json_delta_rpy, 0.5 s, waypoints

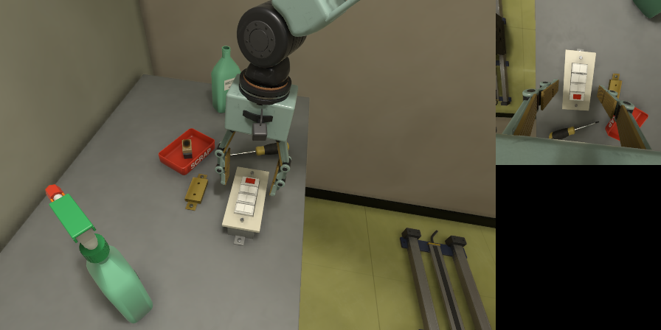R 945 -282 106, 4 5 -100, 100 -5 4, 104. Base. Camera 904 151 631, 7 -67 -74, -98 -17 5

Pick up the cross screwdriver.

{"arm": {"position": {"x": -14.9, "y": -70.9, "z": 14.8}, "rotation": {"roll": 24.4, "pitch": -11.3, "yaw": -19.0}, "grip": 0.30}, "base": {"forward": 0.0, "left": -0.2, "turn_left": 0.0}}
